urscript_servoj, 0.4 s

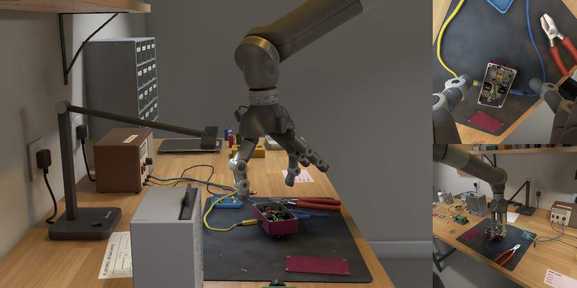R joints -84 47 -43 89 12 74 116, 398 480 958, -3 -8 -100, -24 -97 8, 96, tips 0 -66 176, 30 124 157, 0 53 178, -30 125 157. Torso joints 779. Camera -304 1285 1289, 71 -66 -22, -68 -73 -2
servoj([-1.4684, 0.8150, -0.7514, 1.5480, 0.2044, 1.2920, 2.0218])
rq_move(95)
set_thumb([0.000, -0.066, 0.176])
set_index([0.030, 0.124, 0.157])
set_middle([0.000, 0.053, 0.178])
set_ring([-0.030, 0.125, 0.157])
set_torso([0.779])

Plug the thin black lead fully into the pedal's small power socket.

servoj([-1.4048, 0.7733, -0.7205, 1.5985, 0.1901, 1.2206, 1.7702])
rq_move(150)
set_thumb([0.000, -0.051, 0.176])
set_index([0.030, 0.125, 0.157])
set_middle([0.000, 0.032, 0.160])
set_torso([0.778])
